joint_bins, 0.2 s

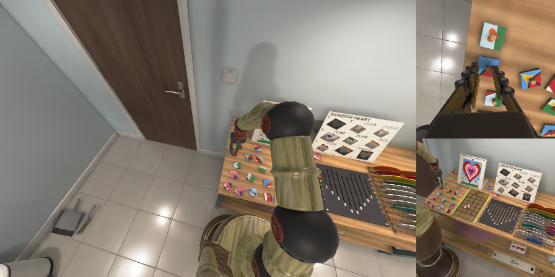R joints -23 25 33 88 1 35 -1, 560 224 42, -1 1 -100, 38 -92 -1, 27. Torso joints 254. Base. Camera 45 220 902, 52 20 -83, 36 -93 0

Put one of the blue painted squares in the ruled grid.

128 127 128 129 127 126 130 52 128 128 128 128
